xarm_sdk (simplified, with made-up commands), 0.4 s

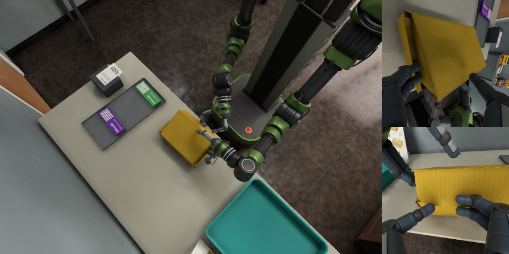R 557 50 887, 87 18 -46, 20 -98 0, 34, tips 0 -26 129, 12 25 131, -12 25 131. L 615 86 923, 5 -66 -75, -4 -75 65, 92, tips 0 56 146, 12 -55 146, -12 -52 147. Base. Camera 865 247 1943, -23 -23 -94, -74 67 2
right.set_servo_cartesian([557.0, 49.7, 887.1, -179.8, -62.8, 11.5])
right.set_gripper_position(230)
right.move_thumb(0.0, -26.1, 129.4)
right.move_index(11.5, 25.2, 130.7)
right.move_middle(-11.5, 25.0, 130.7)
left.set_servo_cartesian([615.4, 86.1, 922.7, 139.0, -3.7, 0.3])
left.set_gripper_position(618)
left.move_thumb(0.0, 55.6, 145.7)
left.move_index(11.5, -54.6, 146.4)
left.move_middle(-11.5, -51.9, 147.1)
base.move(0.0, 0.0, 0.0)

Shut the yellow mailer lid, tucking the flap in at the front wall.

right.set_servo_cartesian([576.5, 49.1, 889.7, -180.0, -56.0, 11.2])
right.set_gripper_position(240)
right.move_thumb(0.0, -25.8, 129.2)
right.move_index(11.5, 28.2, 133.2)
right.move_middle(-11.5, 24.8, 131.2)
left.set_servo_cartesian([613.7, 85.5, 907.4, 137.7, -2.8, 0.4])
left.set_gripper_position(790)
left.move_thumb(0.0, 55.5, 145.7)
left.move_index(11.5, -73.3, 143.2)
left.move_middle(-11.5, -84.0, 139.0)
base.move(0.1, -0.1, 0.0)
